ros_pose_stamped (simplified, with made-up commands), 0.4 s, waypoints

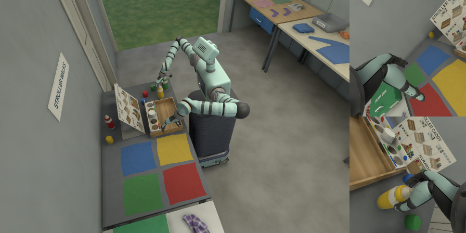R 390 -295 136, 0 -1 -100, 93 35 0, 59, tips 13 2 105, 18 74 106, 3 74 106. L 413 380 397, 0 0 -100, -100 0 0, 81, tips 13 10 103, 18 -89 104, 3 -90 105. Base. Camera 497 1088 1356, -10 -63 -77, -97 24 -7
right_pose: {position: {x: 0.3903, y: -0.2947, z: 0.1358}, orientation: {x: 0.568, y: 0.823, z: -0.001, w: 0.003}}
right_gripper: {position: 0.0593}
right_thumb: {thumb_x: 0.0127, thumb_y: 0.0022, thumb_z: 0.1049}
right_index: {index_x: 0.0177, index_y: 0.0745, index_z: 0.1056}
right_middle: {middle_x: 0.0033, middle_y: 0.0736, middle_z: 0.1056}
left_pose: {position: {x: 0.4132, y: 0.3796, z: 0.3969}, orientation: {x: 0.707, y: -0.707, z: 0.000, w: 0.003}}
left_gripper: {position: 0.0806}
left_thumb: {thumb_x: 0.0127, thumb_y: 0.0104, thumb_z: 0.1033}
left_index: {index_x: 0.0178, index_y: -0.0891, index_z: 0.1043}
left_middle: {middle_x: 0.0034, middle_y: -0.0895, middle_z: 0.1052}
base: {forward: 0.0000, left: 0.0000, turn_left: 0.000}

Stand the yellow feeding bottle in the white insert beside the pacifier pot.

right_pose: {position: {x: 0.3904, y: -0.2948, z: 0.1358}, orientation: {x: 0.568, y: 0.823, z: -0.001, w: 0.003}}
right_gripper: {position: 0.0490}
right_thumb: {thumb_x: 0.0126, thumb_y: 0.0062, thumb_z: 0.1049}
right_index: {index_x: 0.0177, index_y: 0.0680, index_z: 0.1056}
right_middle: {middle_x: 0.0033, middle_y: 0.0657, middle_z: 0.1056}
